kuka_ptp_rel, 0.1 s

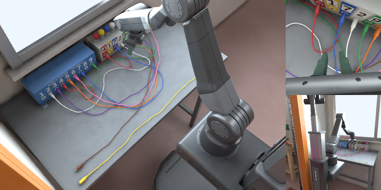R joints 1 44 82 6 45 -30, 617 -56 894, 16 7 -99, 43 -90 1, 25. Torso joints 443. Base. Camera -32 518 1847, 38 -38 -84, -71 -71 0

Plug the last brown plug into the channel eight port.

PTP_REL {A1 -2.31, A2 -1.03, A3 2.02, A4 0.17, A5 -1.00, A6 -0.95}
